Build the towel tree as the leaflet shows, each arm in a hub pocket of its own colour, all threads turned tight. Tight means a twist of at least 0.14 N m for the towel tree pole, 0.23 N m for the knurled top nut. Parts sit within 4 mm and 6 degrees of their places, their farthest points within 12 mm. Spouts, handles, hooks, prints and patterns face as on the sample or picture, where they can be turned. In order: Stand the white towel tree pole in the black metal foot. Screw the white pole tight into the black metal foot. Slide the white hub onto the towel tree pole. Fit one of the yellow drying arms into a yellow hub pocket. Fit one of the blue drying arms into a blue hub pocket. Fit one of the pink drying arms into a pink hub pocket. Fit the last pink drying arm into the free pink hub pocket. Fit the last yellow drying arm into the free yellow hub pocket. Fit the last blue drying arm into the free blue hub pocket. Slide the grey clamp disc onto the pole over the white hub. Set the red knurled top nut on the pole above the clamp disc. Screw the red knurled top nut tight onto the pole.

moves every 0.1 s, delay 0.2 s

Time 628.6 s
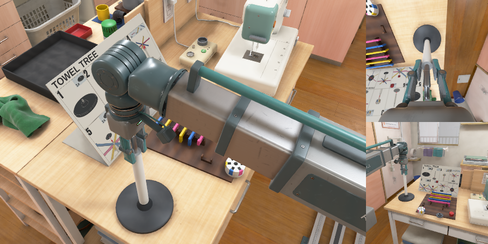C547 R474638355500600500437500423024e496584344

R500500500500573500500
R500500500500573500500
R500500500500573500500
R500500500500572500500
R500500500500572500500
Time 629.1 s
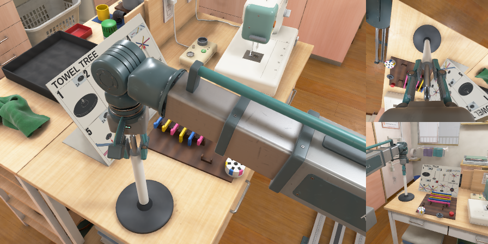C547 R474638355500600500402500517024e495584344

R500500500500572500500
R500500500500572500500
R500500500500570500500
R500500500500561500500
R500500500500548500500
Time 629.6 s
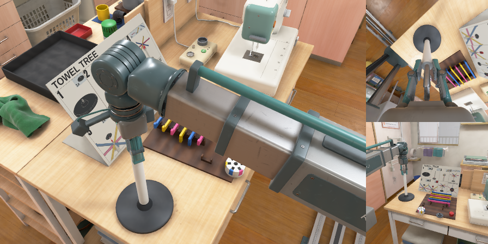C547 R474638355500600500467500594024e495584344

R500500500500529500500
R500500500500514500500
hold
hold
hold
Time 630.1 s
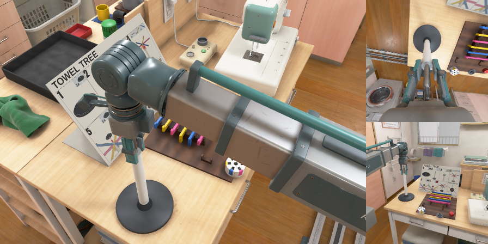C547 R474638355500600500529500596024e495584344

R500500500500500500511
R500500500500498500500
R500500500500488500500
R500500500500475500500
R500500500500457500500
R500500500500442500500
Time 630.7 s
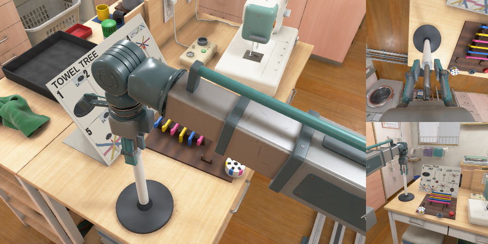C547 R474638355500600500527500596036e495584344

R500500500500432500500
R500499500500429500500
R500499500500428500500
R500500500500428500500
R500500500500428500500
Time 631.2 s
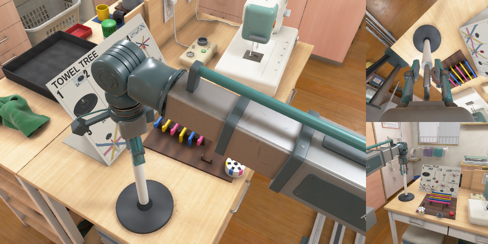C547 R474638355500600500449500586036e495584344

R500500500499428500500
R500500500499428500500
R500500500500428500500
R500500500500427500500
R500500500500427500500
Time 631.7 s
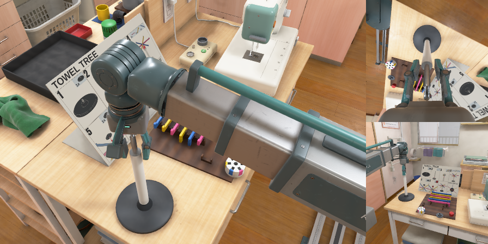C547 R474638355500600500400500498036e495584344

R500500500500427500500
R500500500500428500500
R500500500500428500500
R500499500500428500500
R500499500499428500500
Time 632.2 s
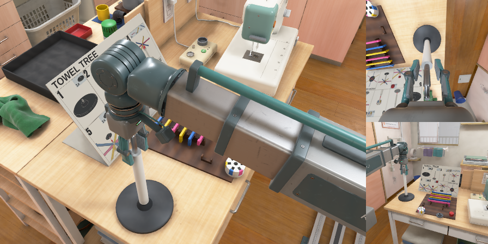C547 R474638355500600500453500412036e495584344

R500500500499428500500
R500500500500428500500
R500500500500428501500
R500500500500428501500
R500500500500428500500
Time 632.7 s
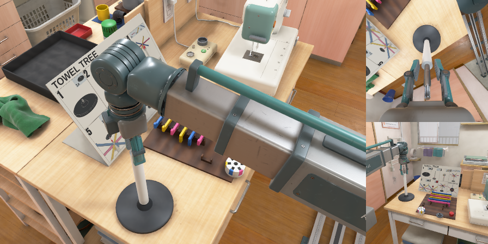C547 R474637355500600500553499415036e495584344

R500500500500427500500
R500500500500427500500
R500500500500427500500
R500500500500430500500
R500500500500440500500
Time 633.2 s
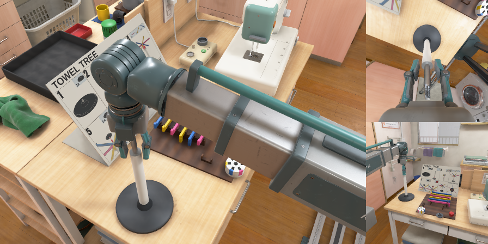C547 R473637355500600500600500505036e495584344

R500500500500453500464
R500500500500471500500
hold
hold
hold
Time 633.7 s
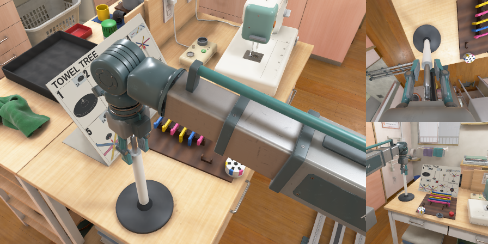C547 R474637355500600500565500576030e495584344

hold
hold
hold
R500500500500512500500
R500500500500526500500
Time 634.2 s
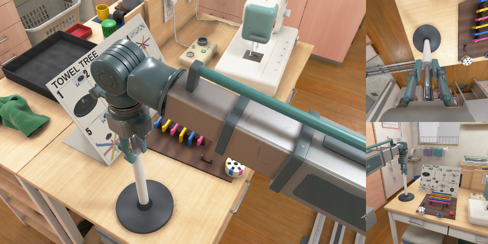C547 R473637355500600500562500579024e495584344

R500500500500544500500
R500500500500558500500
R500500500500567500500
R500500500500571500500
R500500500500572500500
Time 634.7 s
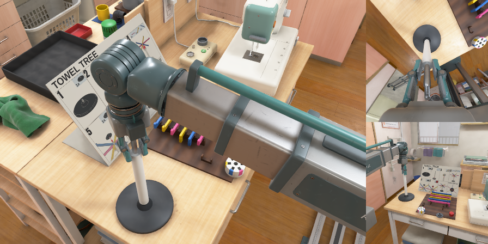C547 R474637355500600500593500537024e495584344

R500500500500572500500
R500501500500572500500
R500501500500573500500
R500501500500573500500
R500501500500573499500
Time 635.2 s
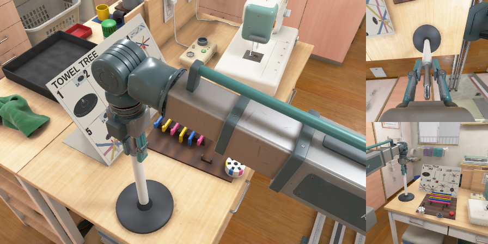C547 R474638355500600500579500438024e495584344

R500501500500572499500
R500501500500572499500
R500501500500572499500
R500501500500572499500
R500501500500572499500
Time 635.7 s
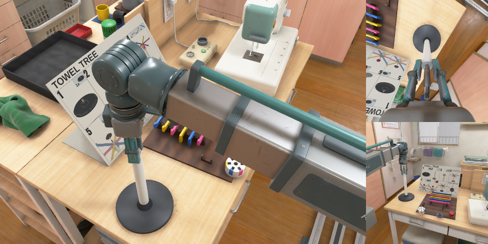C547 R474638355500600500484500401024e496584344

R500501500500572499500
R500502500500573499500
R500502500500573499500
R500502500500573499500
R500502500499572499500
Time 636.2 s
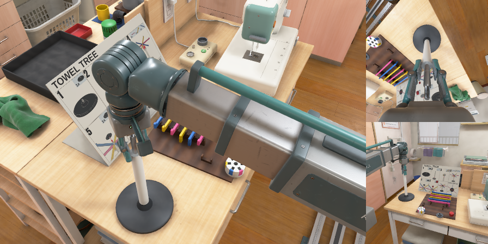C547 R474638355500600500406500465024e496584344

R500502500499572499500
R500502500499572499500
R500502500499572499500
R500502500499572500500
R500502500499573500500
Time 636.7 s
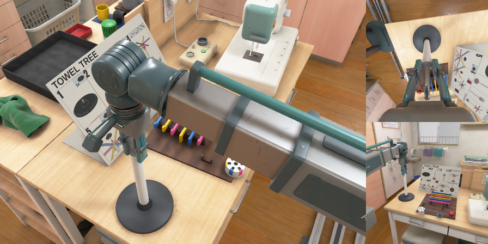C547 R474638355500600500424500564024e495584344

R500502500499571500500
R500502500499561500500
R500502500499547500500
R500502500499529500500
hold
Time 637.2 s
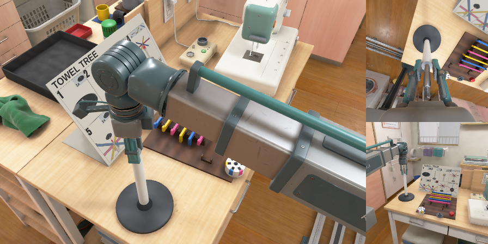C547 R474638355500600500512500599024e495584344

hold
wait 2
R500502500499500500512
R500502500499497500500
R500502500499487500500
R500502500499474500500
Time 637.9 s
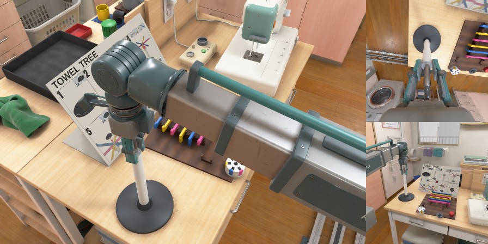C547 R474638355500600500530500595024e495584344

R500500500500456500500
R500499500500441500500
R500499500500431500500
R500500500500427500500
R500500500500426500500
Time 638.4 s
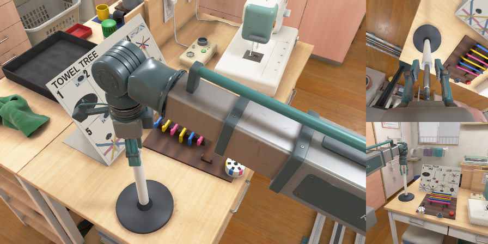C547 R474638355500600500487500599036e495585344

R500500500500426500500
R500499500499426500500
R500499500499426500500
R500499500499426500500
R500500500500426500500
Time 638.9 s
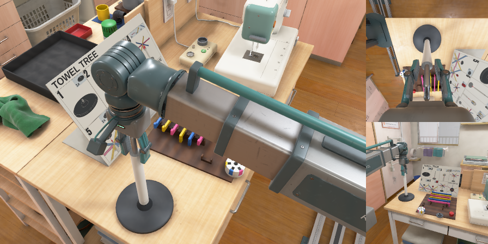C547 R474638355500600500407500536036e495585344

R500500500500426501500
R500499500500426501500
R500499500500426500500
R500499500500426500500
R500500500500426500500
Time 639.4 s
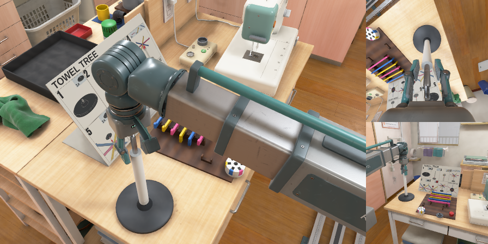C547 R474638355500600500424500435036e496584344

R500500500500428500500
R500500500500438500500
R500499500500451500464
R500499500500470500500
hold
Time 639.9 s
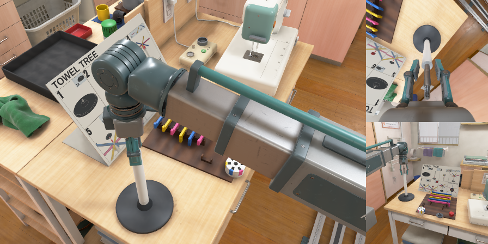C547 R474638355500600500519500402036e495584344

R500500500
hold
hold
hold
hold
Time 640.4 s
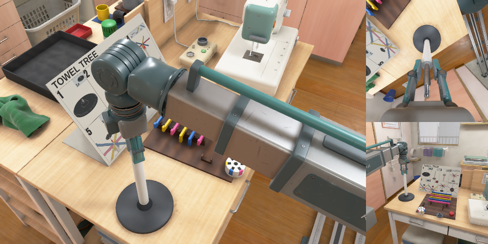C547 R474637355500600500544500410025e495584344

R500501500500511500500
R500501500500525500500
R500501500500544500500
R500501500500558500500
R500501500500566500500
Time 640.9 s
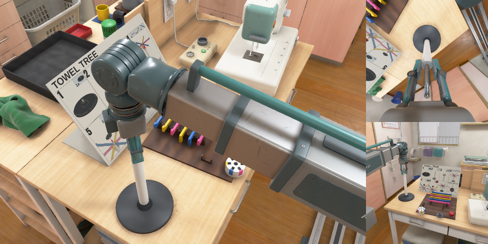C547 R474637355500600500528500404025e495584344

R500501500500570500500
R500502500500571500500
R500502500500571500500
R500502500500571499500
R499502500500571499500
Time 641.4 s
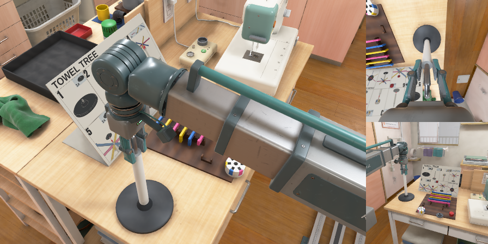C547 R474637355500600500437500422025e496584344

R500502500500571499500
R500502500500569500500
R500502500500560499500
R500502500500547499500
R500502500500529499500
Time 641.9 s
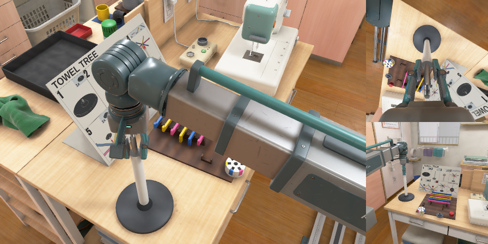C547 R474637355500600500401500513025e495584344

hold
hold
hold
hold
R500502500500509500500
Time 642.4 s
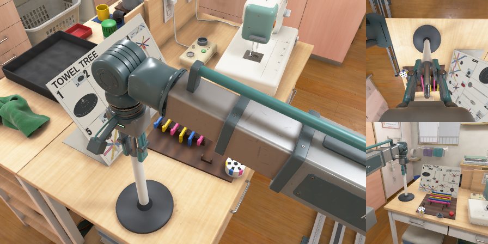C547 R474638355500600500411500546025e495584344

R500502500500521500500
R500502500500536499500
R500502500500548499500
R500502500500556499500
R500502500500559500500
R500502500500559500500
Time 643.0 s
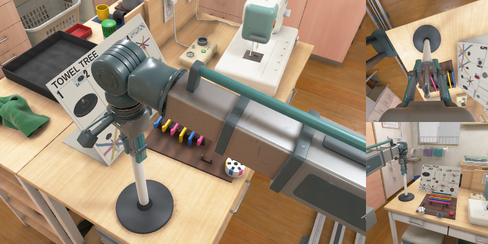C547 R473638355500600500432500573025e495584344

R500502500500558500500
R500502500499550500500
R500502500499540500500
R500502500500527500500
hold
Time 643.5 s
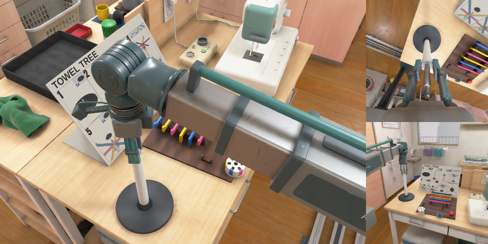C547 R473638355500600500507500600025e495584344

R500502500
hold
hold
R500501500500504499511
R500500500
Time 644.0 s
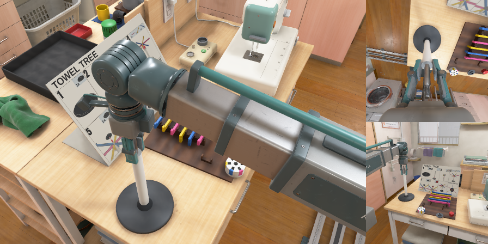C547 R473638355500600500527500596024e495584344

R500499500
R500499500500502500500
hold
hold
hold
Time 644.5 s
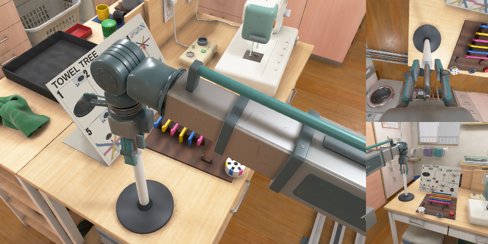C547 R473637355500600500530500595036e495584344

hold
R500495500
R500489500
R500477500
R500466500
R501456501
R503452501500499501540
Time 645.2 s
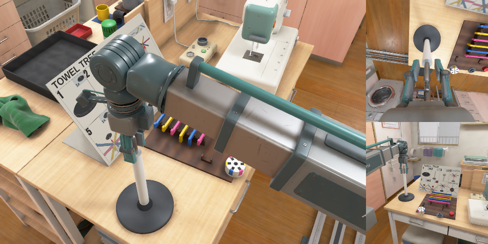C547 R473634355500600500530500595036e495581344

R509460504499497502500
R516475507498495504500
R528500513497492507500
R537520517497490510500
R546537520497488513500
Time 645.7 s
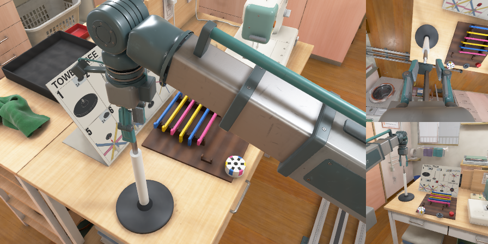C547 R476617356498600499527501596046e498567345

R549545522497487514500
R551550522498486515500
R552550523498486515500
R552550523499486515500
R552550523500486516500
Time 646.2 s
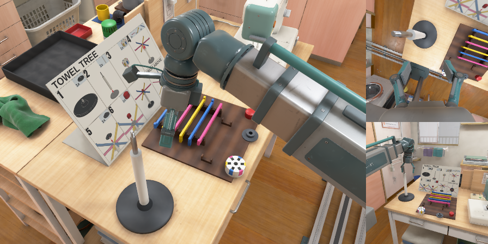C547 R494631365481598492509510599076e524580354

R552550523501486516500
R552550523501487516500
R552550523502487515500
R551550523502487515500
R548550521503488515500
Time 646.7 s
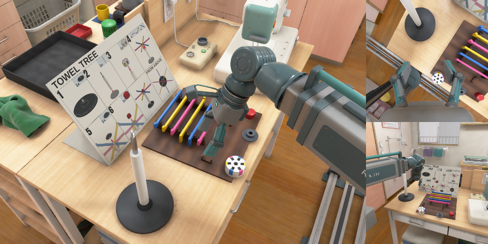C547 R516653375461591485486510599076e553601363

R543549519503489514500
R534546515502492511500
R523540510502494507500
R513530506501497504500
R505521502
